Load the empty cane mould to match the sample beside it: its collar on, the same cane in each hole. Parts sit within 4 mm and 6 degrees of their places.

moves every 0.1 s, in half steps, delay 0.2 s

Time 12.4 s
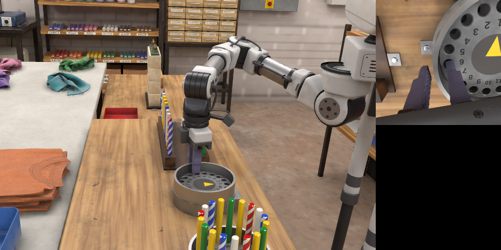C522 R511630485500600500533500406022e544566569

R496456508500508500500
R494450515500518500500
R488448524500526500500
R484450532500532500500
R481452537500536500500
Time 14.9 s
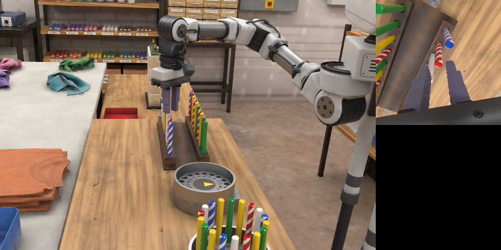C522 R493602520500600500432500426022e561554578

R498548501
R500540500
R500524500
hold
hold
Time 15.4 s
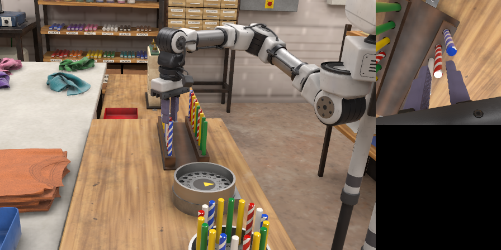C522 R492611520500600500432500426022e560558580

R500500500
R500500500500500500478
hold
hold
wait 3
R500496500
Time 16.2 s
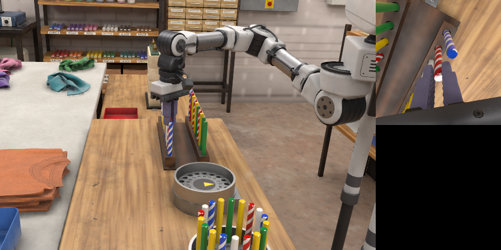C522 R492612520500600500432500426010e560558580

R500474500
R500446500
R502420499
R500406500
R500400500
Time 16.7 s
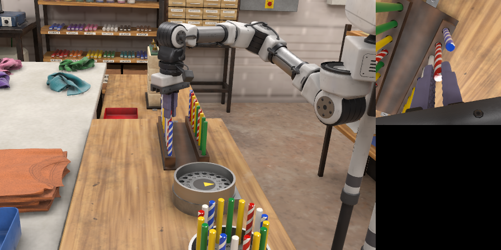C522 R492601520500600500432500426010e561554578

R502400499
R508406491
R516420481
R529442463
R543466447e492494489
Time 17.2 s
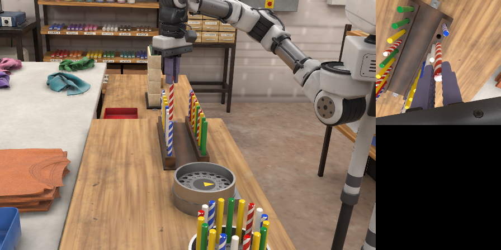C522 R494576518500600500432500426010e561543573

R553490435e490502493
R560508427
R565524423
R565536423499500498500e474522495
R563550424e464530492
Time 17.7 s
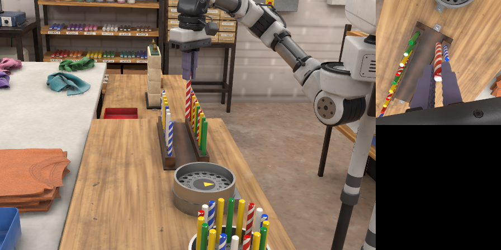C522 R508574501499600501432500426010e560541570

R560558424
R558568431e465524484
R551572439e456540485
R535570456e464536489
R521556474e480522493
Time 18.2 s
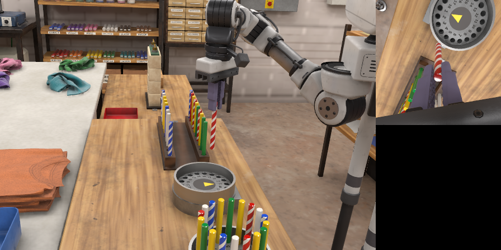C522 R524590482500600500432500426010e551549567

R512532489
hold
hold
hold
R497506500
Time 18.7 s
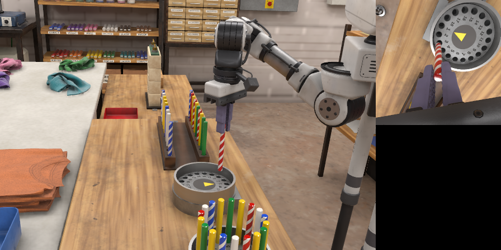C522 R527598478501600500432500426010e548552566

R494516499
R496524501
R498528501
R500534500
R500540500
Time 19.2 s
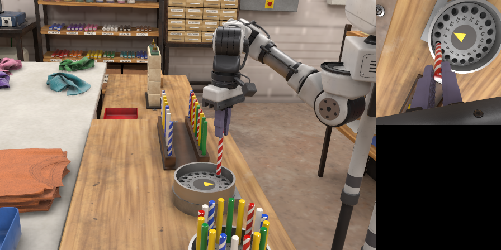C522 R527603478501600500432500426010e547554566

R500538500
R500528500
R500514500
hold
hold
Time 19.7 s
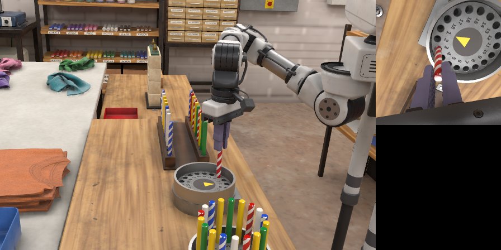C522 R527611478501600500432500426010e546557567

R500500500
R500500500500500500512
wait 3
R500496500
R500472500
R498446504
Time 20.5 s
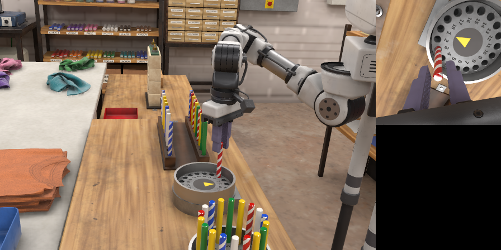C522 R527611478501600500432500426022e546557567

R487438520500504500500
R472444539500508500500
R454456562500512500500
R445466579500514500500
R439476589500514500500
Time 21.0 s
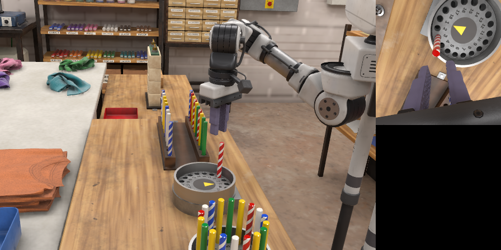C522 R522598484500600500430500429022e551553570

R438484590500514500500
R438494590503516500500
R438502590503516500500
R438512590501516502500
R438520587500514500500
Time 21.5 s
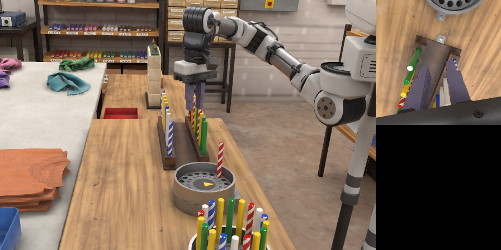C522 R504593510501600500420501441022e559557578

R447532575500514500500
R458542560501514502500
R473552538501512502500
R488556517501510502500
R498554504
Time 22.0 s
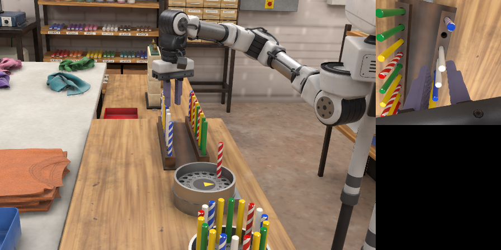C522 R492601527500600500413500450022e561563582

R500542500
R499524498
hold
R502500499
hold
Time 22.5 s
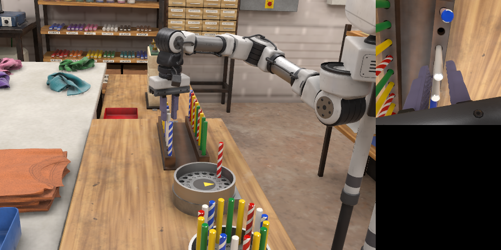C522 R491612528500600500412500453022e561568584

hold
hold
hold
R500500500500502500478
hold
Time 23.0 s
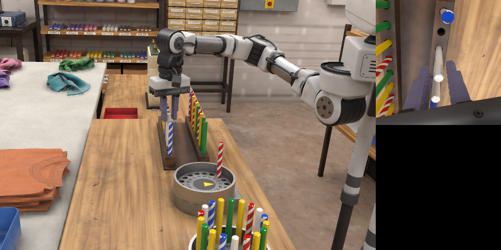C522 R491612528500600500412500453022e561568584

R500500500500500500500
hold
hold
hold
R500482500
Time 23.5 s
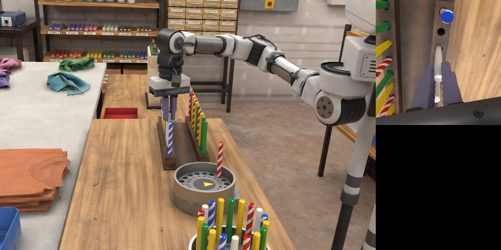C522 R491612528500600500411500454010e561568584

R500450500
R502418496
R506398491
R516396475
R534408452
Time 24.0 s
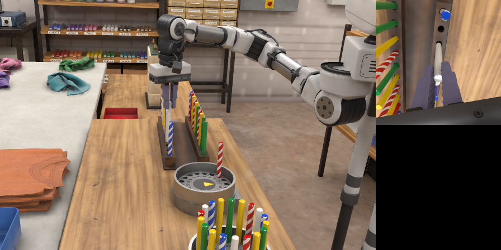C522 R492596527500600500411500454010e561560581

R548428431
R558450418
R562464410e496458475
R564468409
R564468409
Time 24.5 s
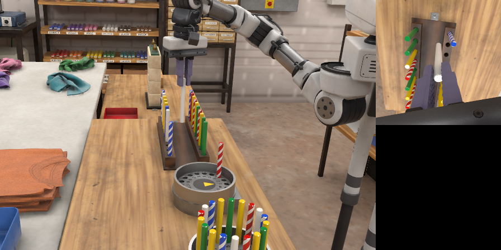C522 R505578509500600500411500454010e560548575

R564468409
R564468409e469482459
R564468409e465486454
R557478417e464488452
R550490430e460500457
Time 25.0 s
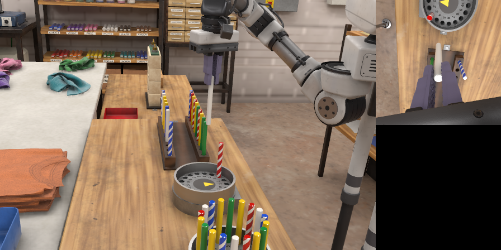C522 R522570485500600500411500454010e555540564

R535524451e466514475
R516568475
R504598492
R500610500
R500602500
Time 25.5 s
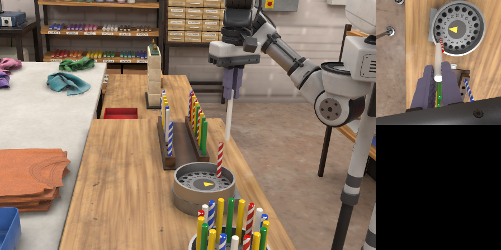C522 R530581474500600500411501454010e548544560

R500582500
R500550500
R500520500
R501504502
hold
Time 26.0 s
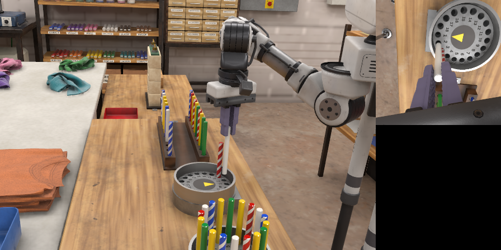C522 R530599474501600500411500454010e545551562

hold
R498504501
R500512503
R500520503
R498528501
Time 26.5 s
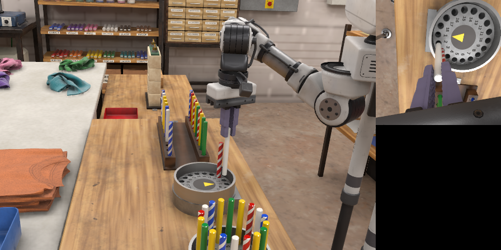C522 R530601474501600500411501454010e545552563

R500536500
R502540499
R500536500
R500528500
R500516500
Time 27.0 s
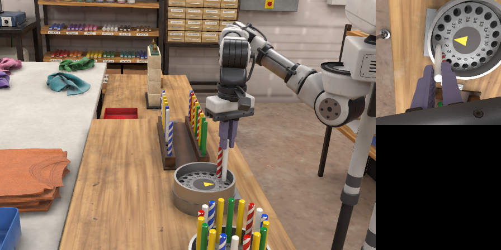C522 R530609474501600500411501454010e544556564

hold
hold
R500500500500500500512
hold
hold
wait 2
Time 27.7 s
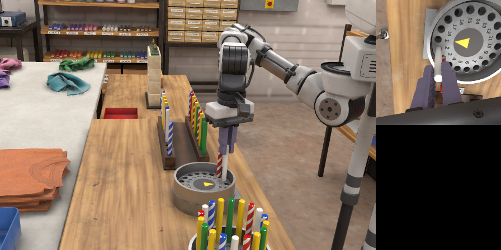C522 R530611474500600500411500454014e544556564

hold
R500490500
R500472500
R497458502500502500500
R493456508500506500500
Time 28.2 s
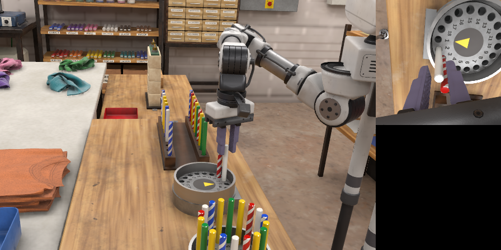C522 R530609474501600500411500454022e544555564

R480462520500510500500
R459472541500512500500
R440482560500514500500
R430490573500516500500
R426496578500516500500
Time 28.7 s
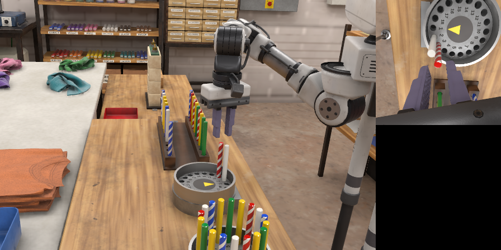C522 R524600481500600500408500461022e549554568

R425500580501516502500
R422506579501514502500
R424512578501514502500
R432518569500516500500
R447522553500516500500
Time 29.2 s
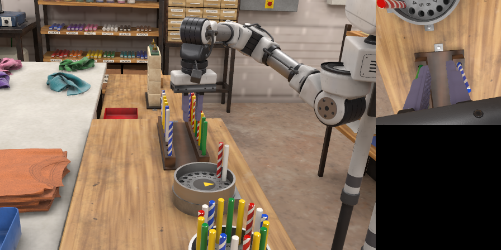C522 R503600501500600500403500474022e554559575

R465528534501514502500
R484534515501510502500
R496536505501506502500
R500536500
R502528499500502500500
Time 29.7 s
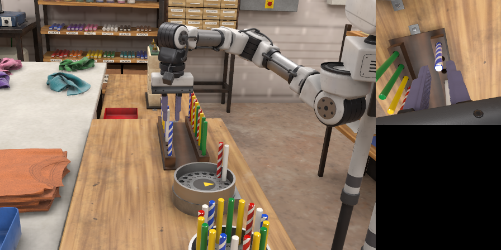C522 R493607511500600500401500486022e554563577

hold
R500502500
hold
hold
hold
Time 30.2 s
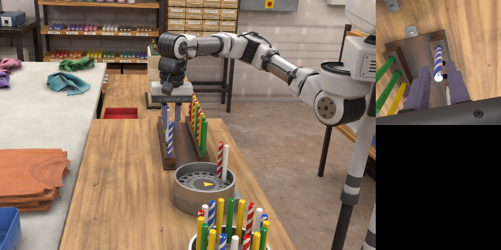C522 R493611511500600500401500487022e554564578

R500500500500500500478
hold
hold
hold
hold
hold
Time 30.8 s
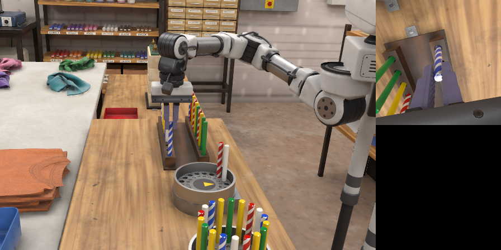C522 R493612511500600500401500487010e554564578

R500488500
R500462500
R502436499
R505424494
R516422481
R535424461
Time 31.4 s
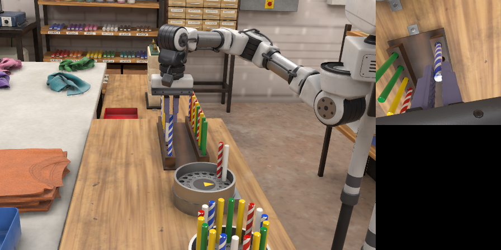C522 R494600511500600500401500487010e555559576

R552428443
R561434431
R566442428
R567448426
R567452426
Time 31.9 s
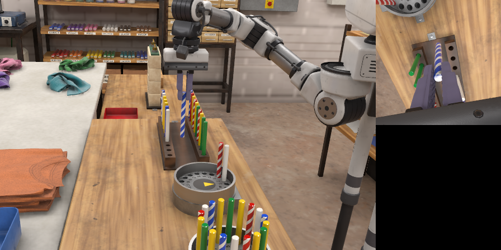C522 R505583498500600500401500487010e555547569

R564460426e479478463
R564470426e473486461
R566482428e470492460
R560496434e463504461
R544514452e469512473
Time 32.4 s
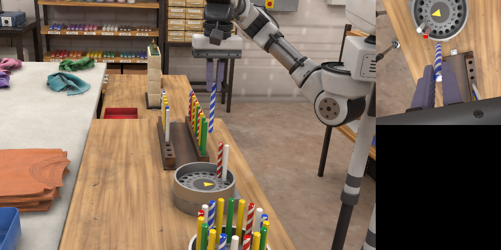C522 R523572479500600500401500487010e550540559

R525532471
R510552487
R502568496
R498582501
R498582501
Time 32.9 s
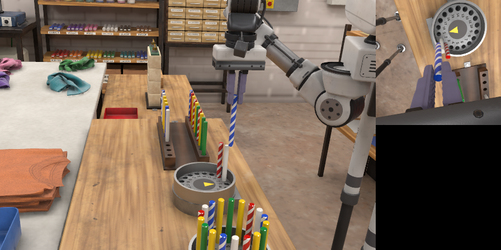C522 R532580469500600500401500487010e545544556

R500574500
R500554500
R500526500
R500506500
hold
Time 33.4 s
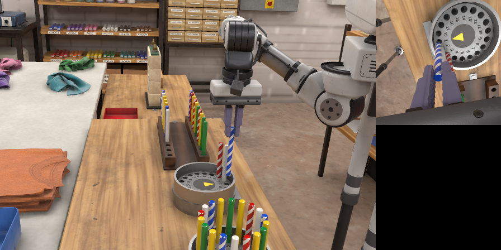C522 R532598469501600500401501487010e542551559

hold
R500506503
R500512503
R500520503
R498528501
R500536500
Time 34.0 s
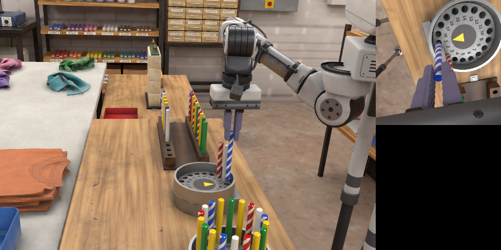C522 R532600470501600500401501487010e542552559

R500540500
R500536500
R500528500
R500516500
hold
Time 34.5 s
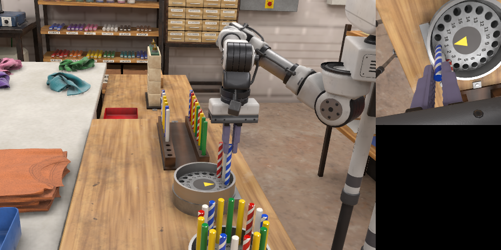C522 R532610470501600500401501487010e541556560

hold
R500502500501500502512
hold
hold
hold
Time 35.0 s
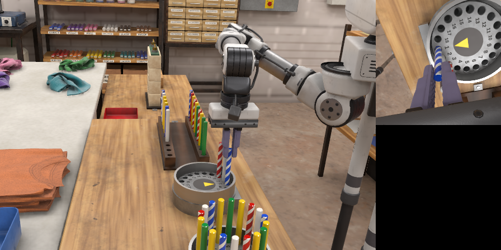C522 R532611470500600500401500487010e541555560

R500500500
hold
R500484500
R498456501
R497440512
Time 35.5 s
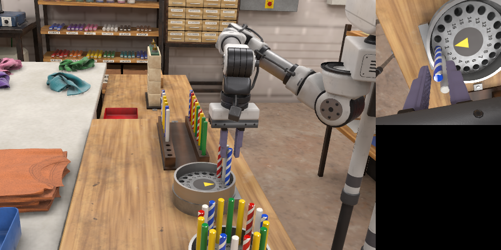C522 R532610470500600500401500487022e541555560

R494442535500504500500
R486454564500510500500
R478468590499514498500
R474480605499514498500
R472490612500514500500
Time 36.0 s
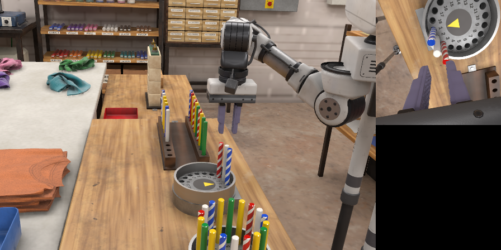C522 R529597482500600500400500493022e550553569

R473496613503516500500
R473500613502516499500e577510555
R472504612500516500500e583498547
R472506612500514500500e575504539
R475512602503514500500
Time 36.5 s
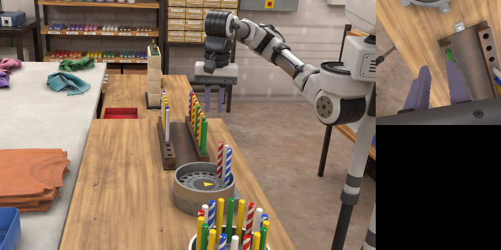C522 R521596512500600499400500508022e570558586

R480526586503516500500
R485540559501514502500e544498515
R493554530500510500500e530492507
R497556510500508500500
R498550501
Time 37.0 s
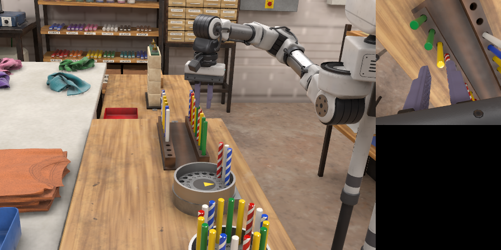C522 R516604532500600500402500520022e582560591

R500534500
hold
hold
hold
R500500500
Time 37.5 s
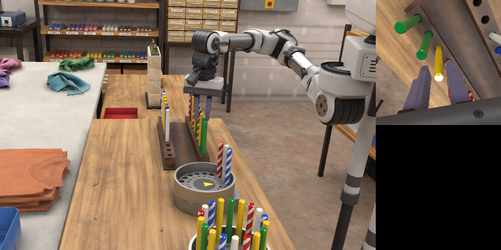C522 R516611532500600500402500521022e583563592

R500500500500500500478
hold
hold
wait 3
R500484500
R500454500
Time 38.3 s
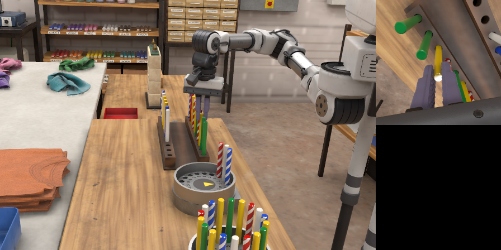C522 R516611532500600500402500521010e583563592

R500422500
R499400498
R500390497
R500386497
R503392488
